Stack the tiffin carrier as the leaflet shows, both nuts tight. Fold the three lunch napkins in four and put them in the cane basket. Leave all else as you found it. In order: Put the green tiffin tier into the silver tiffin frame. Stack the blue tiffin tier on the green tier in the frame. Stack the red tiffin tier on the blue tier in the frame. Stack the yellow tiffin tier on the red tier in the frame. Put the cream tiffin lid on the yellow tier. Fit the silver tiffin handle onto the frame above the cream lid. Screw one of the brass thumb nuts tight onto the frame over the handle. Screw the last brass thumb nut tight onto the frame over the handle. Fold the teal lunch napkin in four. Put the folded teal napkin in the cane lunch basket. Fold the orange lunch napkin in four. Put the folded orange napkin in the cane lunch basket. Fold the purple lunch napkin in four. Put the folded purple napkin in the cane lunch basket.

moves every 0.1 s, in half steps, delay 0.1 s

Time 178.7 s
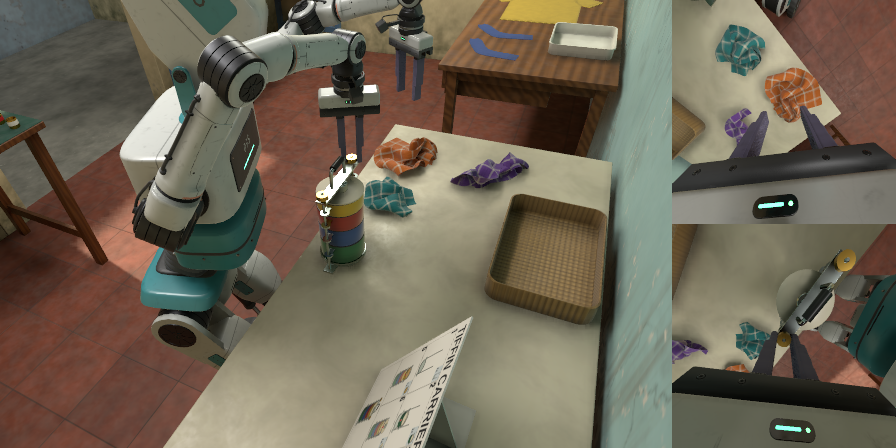C542 R497657483500600500401500514024e452573425 L538655560500600500448500585060e470608584

R500502500498520499500
hold
hold
R500502500500498500510
hold
hold
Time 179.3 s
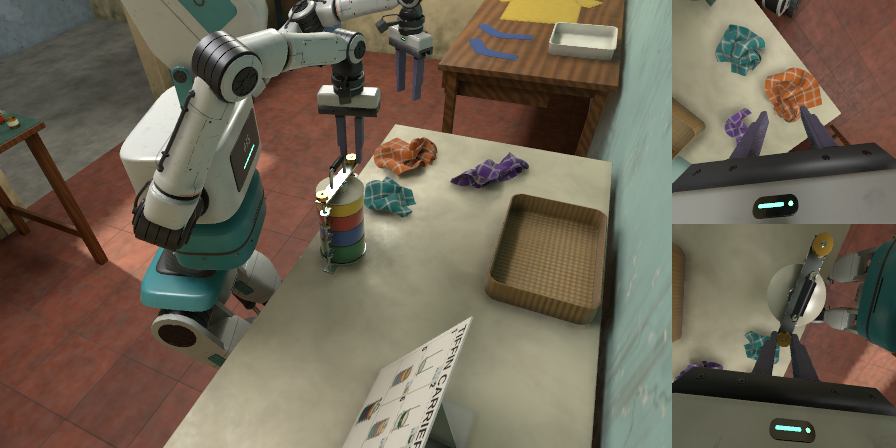C542 R497657483500600500403500523027e451572425 L539655560500600500448500585060e470608584

hold
R500500500500492500500
R500498500500456500500
R500498500500418500500
R502500501500402500500
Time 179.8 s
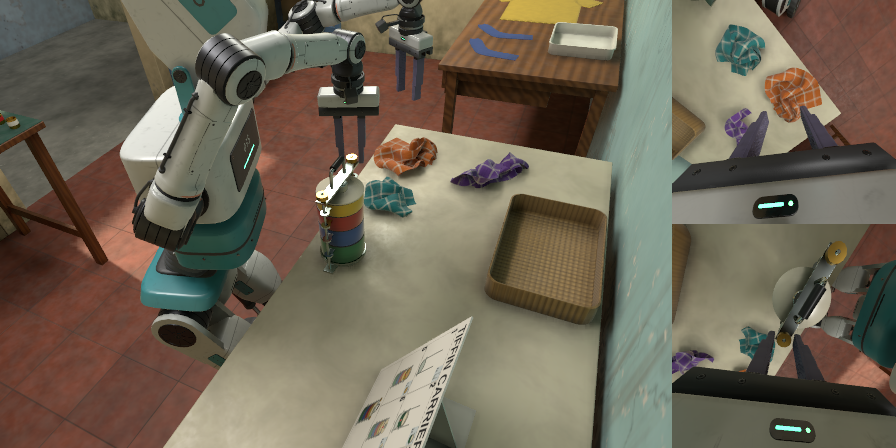C542 R497657483500600500400500490034e455574423 L539655560500600500448500585060e470608584

R500500500500400500500
R500500500500402500500
R500500500500402500500
R500500500500400500500
R500500500500400500500
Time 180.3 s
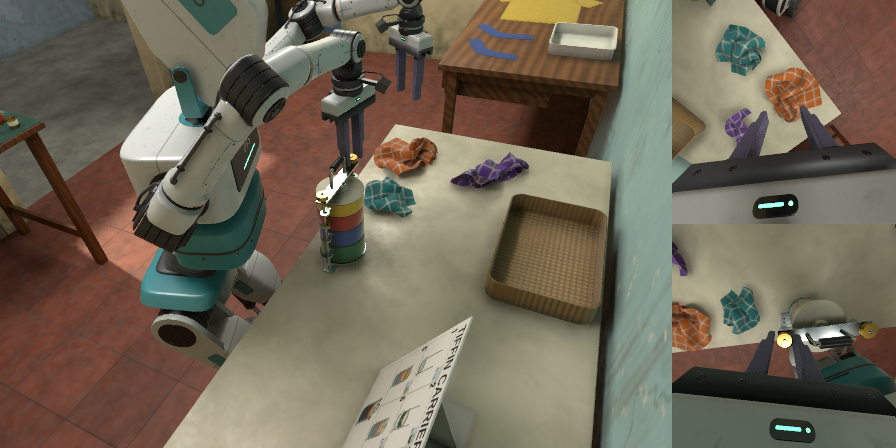C542 R497657483500600500451500413034e464580416 L539655560500600500448500585060e470608584

R500502500500400500500
R500500500499400502500
R500500500499400502500e522522490
R500500500500402500500
R500500500500402500500
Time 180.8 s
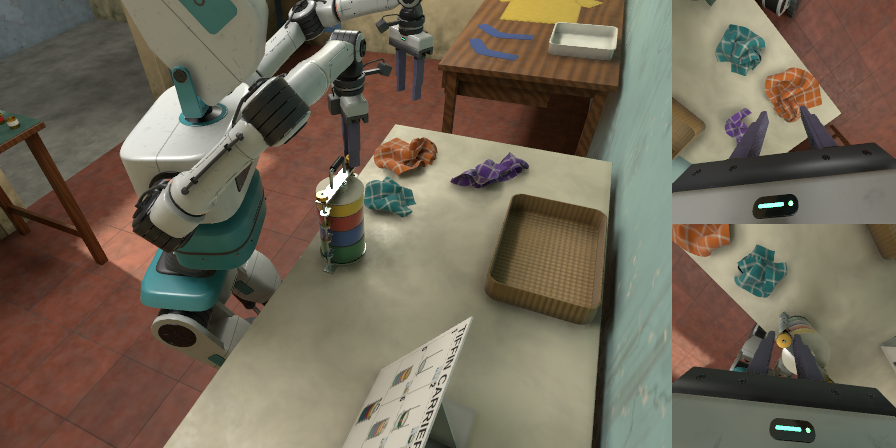C542 R497657483500600499543499410034e471587413 L539655560500600500448500585060e470608584

R500500500500400500500
R500500500502400501500
R500500500499400502500
R500502500500400500500e513522498
R499502502500400500500
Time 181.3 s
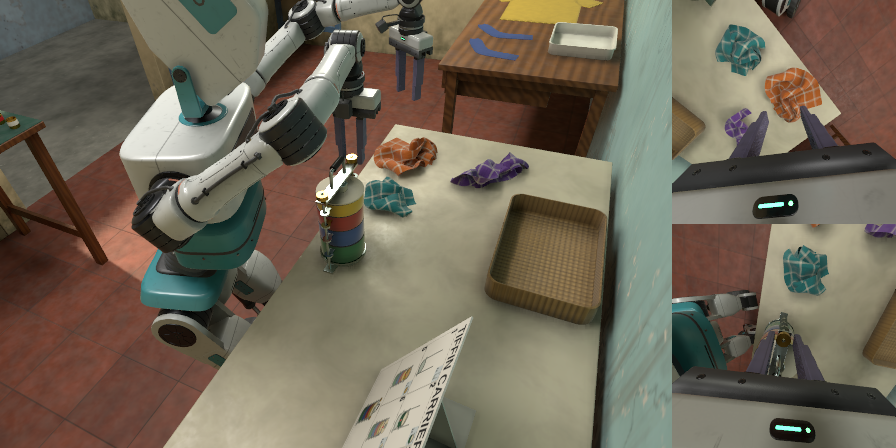C542 R497657483500600500599500484034e476595411 L539656560500600500448500585060e470608584

R500500500500400500500
R500500500499402502500
R500500500499402502500
R500500500500400500500
R500500500500400500500e509516499
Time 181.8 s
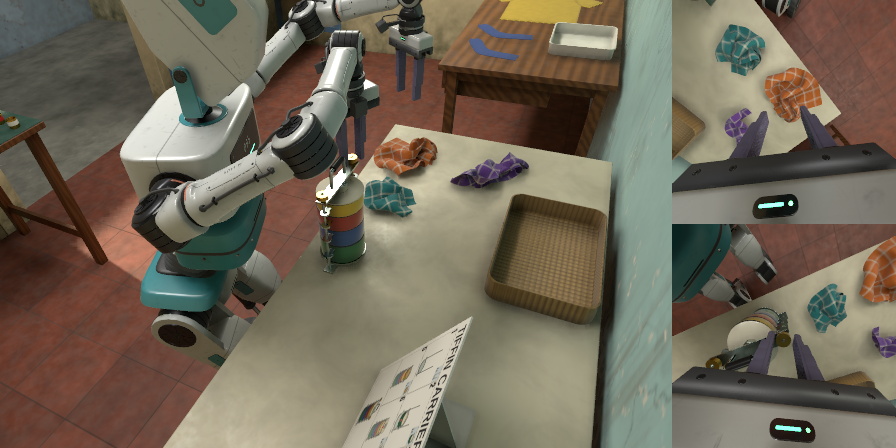C542 R497657483500600500570500571034e480602411 L539655560500600500448500585060e470608584

R500500500500400500500
R500500500500400500500
R500502500500400500500
R500500500500400500500e501504503
R500500500500400500500e497494501
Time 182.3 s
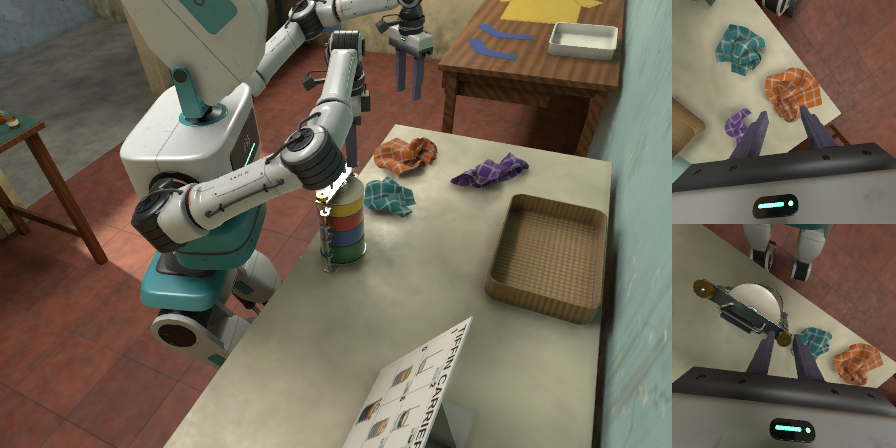C542 R497657483500600500482500598034e482606411 L539656560500600500447500585060e470608584

R500498500500400500500
R500500500500408500500
R500502500500444500500
R500502500498480499500
R500500500
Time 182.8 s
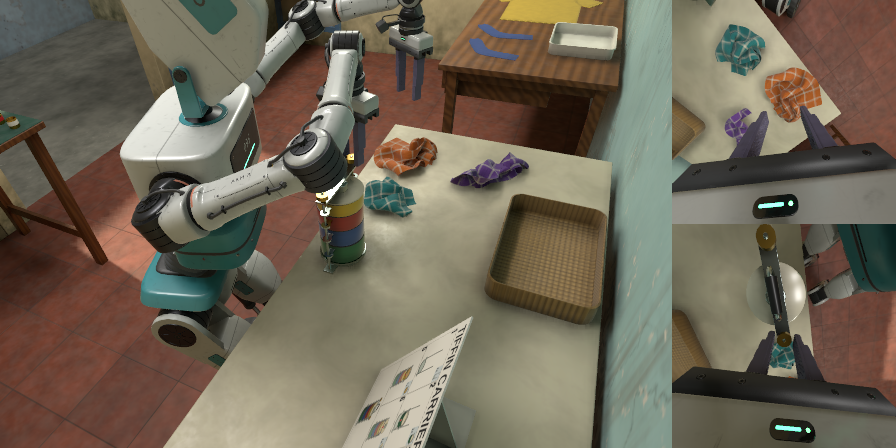C542 R497657483500600500426500568034e483608411 L539655560500600500448500585060e470608584

R500498500500500500466
hold
R500500500
hold
hold
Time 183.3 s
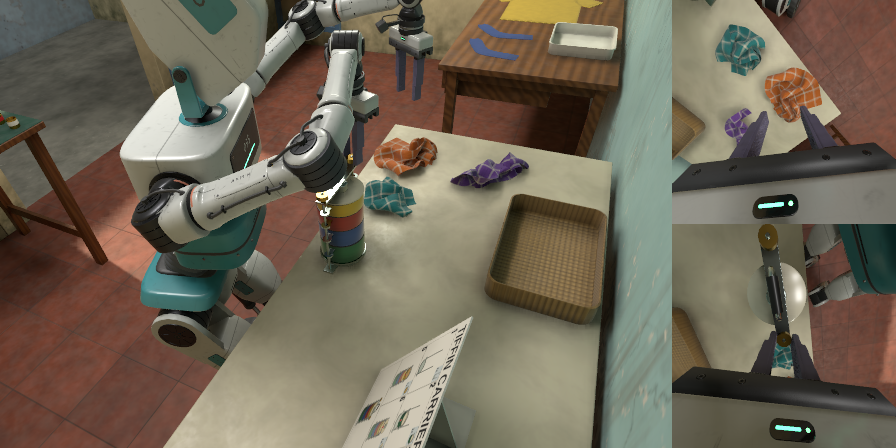C542 R497657483500600500426500568026e483608411 L539655560500600500448500585060e470608584

hold
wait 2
R500500500500544500500
R500500500500586500500e491480495
R500500500500598500500
R500500500500600500500
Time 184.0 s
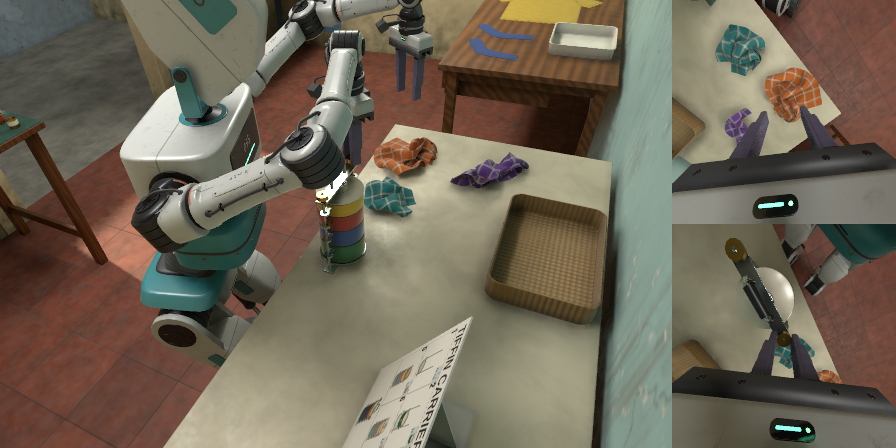C542 R497657483500600500469500595026e481604411 L539655560500600500448500585060e470608584

R500500500500600500500
R500500500500600500500
R500502500500600500500e485472499
R500502500500600500500
R500502500498600499500
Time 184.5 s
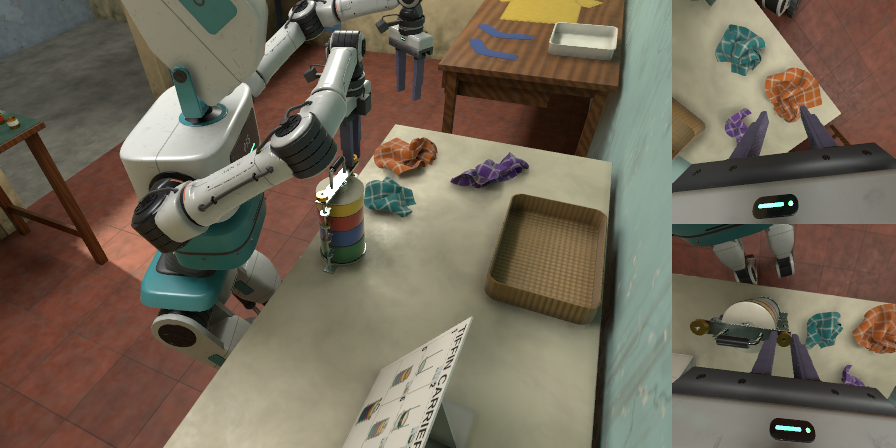C542 R497657482500600500560500580026e478598410 L538655560500600500448500585060e470608584

R500502500498600499500
R500500500500600500500
R500500500501600498500
R500500500501600498500e480470504
R500500500500600500500
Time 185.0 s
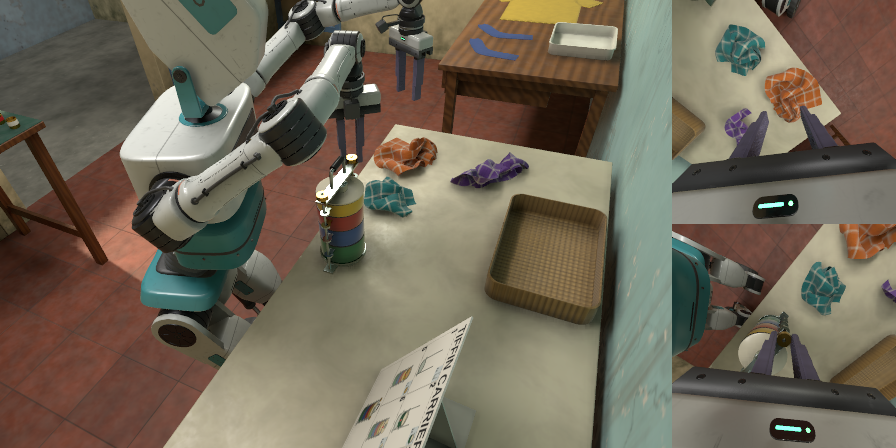C542 R497657482500600500599500486026e474592411 L539655560500600500448500585060e470608584

R500500500500600500500
R500500500498600499500
R500500500498600499500
R500502500500600500500e475470513
R500500500501600498500
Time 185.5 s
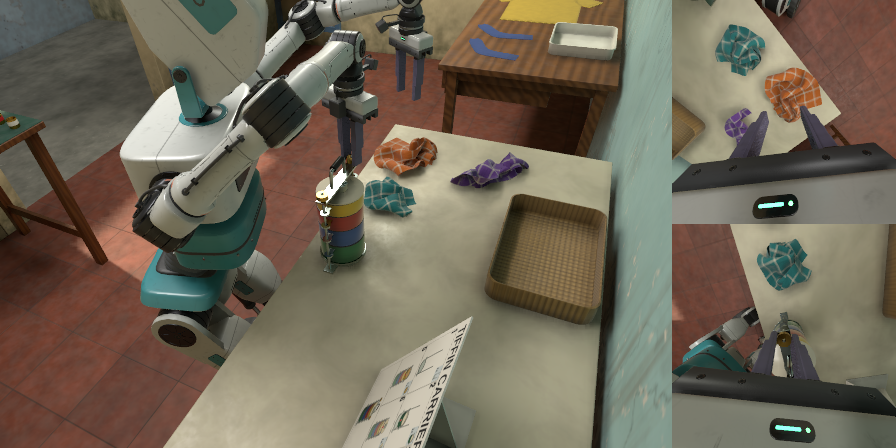C542 R497657482499600500554500416024e468585413 L539655560500600500448500585060e470608584

R500500500499598497500
R500500500498598499500
R500500500500600500500
R500500500500600500500
R500500500498600499500e466474527
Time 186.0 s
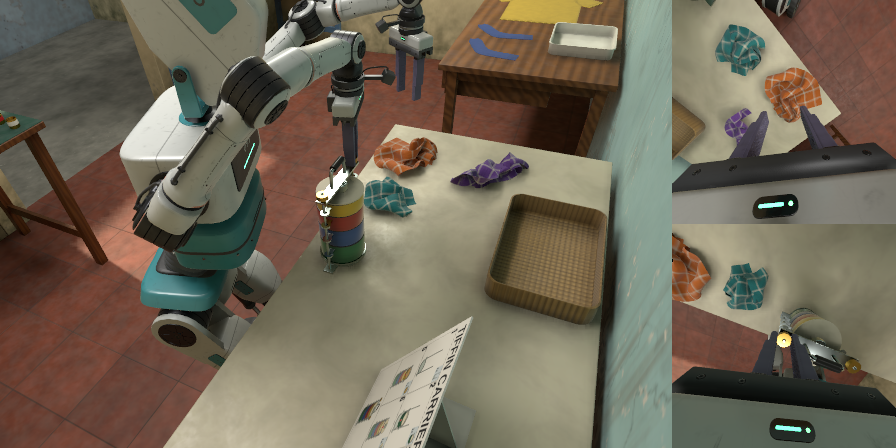C542 R497657483500600500462500407024e461578417 L539655560500600500448500585060e470608584

R500500500498600499500
R502500501498600499500
R502500501498600499500e487494515
R502500501498600499500e499500504
R500500500500598500500
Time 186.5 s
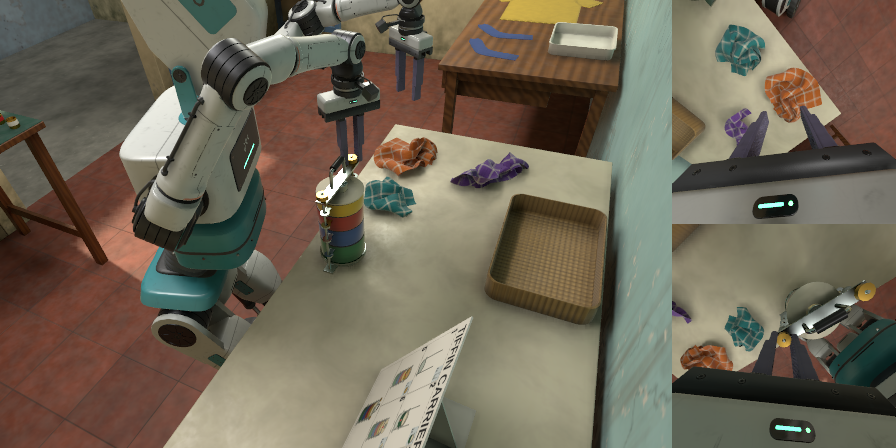C542 R497657483500600500402500478024e456574422 L539655560500600500448500585060e470608584

R500500500500592500500
R500500500500558500500
hold
R500500500500502500500
hold
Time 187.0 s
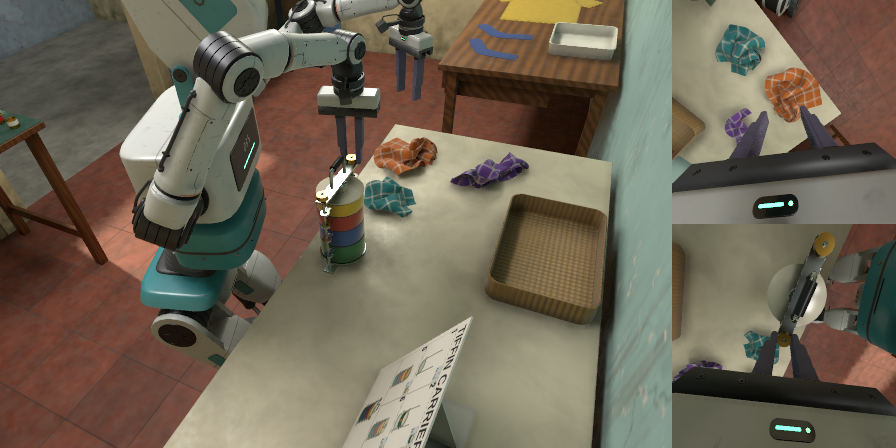C542 R497657483500600500403500522024e452572425 L539655560500600500448500585060e470608584

R500500500500500500510
hold
hold
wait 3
R500500500500492500500
R500500500500458500500
